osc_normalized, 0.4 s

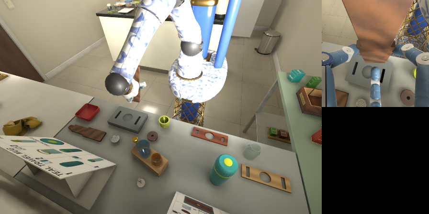R 357 -203 229, -65 -30 -70, 14 85 -50, 55, tips 0 -40 147, 35 22 147, -23 13 144. Base. Camera 799 148 679, -62 -29 -73, -37 93 -5

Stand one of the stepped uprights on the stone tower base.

[0.062, -0.155, -0.063, 0.016, 0.094, 0.455, 0.44, 0.000, 0.000, 0.000, 0.000, 0.000, 0.000, 0.000, 0.000, 0.000, 0.000, 0.000, 0.000]
